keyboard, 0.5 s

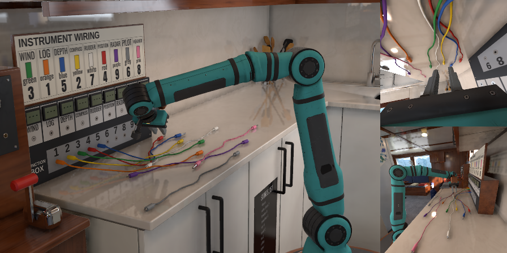R -118 442 1660, 24 65 73, -95 -1 32, 23. Camera 541, -1 25 97, 100 2 0

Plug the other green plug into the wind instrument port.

> d64 w54 e13
